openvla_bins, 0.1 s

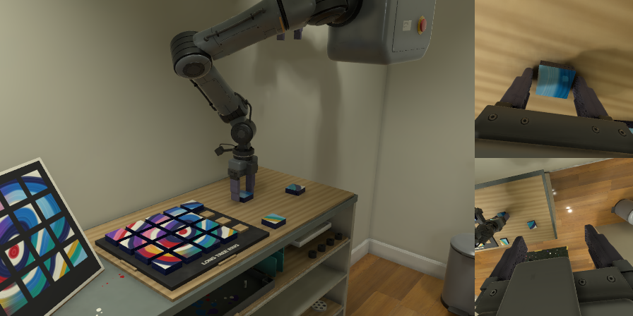R 186 -436 1586, -1 95 31, 66 -22 71, 94. L 17 115 1436, -1 95 31, 63 -23 74, 64. Base. Camera 577, 1 -95 -31

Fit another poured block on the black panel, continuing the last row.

128 128 128 128 128 128 255 128 128 128 128 128 128 109 128 128 128
